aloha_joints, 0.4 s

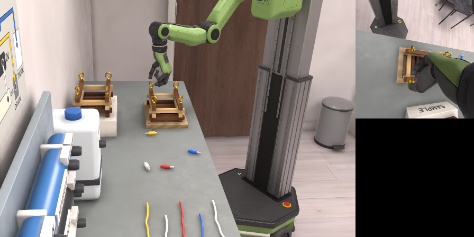R joints 40 -5 65 -105 -117, 593 -147 139, 30 -46 -83, -40 73 -55, 24, tips 15 27 125, 23 66 125, 6 67 126, -10 40 66. Torso joints 872. Base. Camera 1579 1264 784, -56 -70 -43, -79 61 5
[0.694, -0.091, 1.143, -1.837, -2.040, 0.25, 0.015, 0.027, 0.125, 0.023, 0.066, 0.125, 0.006, 0.067, 0.126, -0.010, 0.040, 0.066, 0.872, 0.000, 0.000, 0.000]

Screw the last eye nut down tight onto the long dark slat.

[0.605, -0.060, 1.287, -1.892, -2.802, 0.25, 0.015, 0.028, 0.125, 0.023, 0.066, 0.125, 0.006, 0.067, 0.125, -0.010, 0.041, 0.065, 0.872, 0.000, 0.000, 0.000]
